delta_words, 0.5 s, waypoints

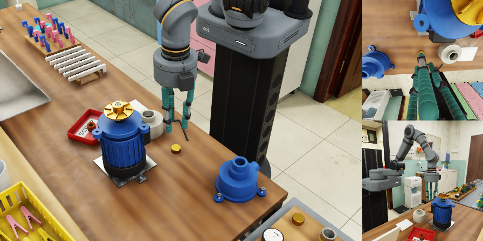R -9 628 744, 0 100 -1, -99 0 13, 35. Base. Camera 732, 1 64 77, 100 -1 0

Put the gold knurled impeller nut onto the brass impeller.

R right 4 down 84 away 2 tipaway 0 B500500500
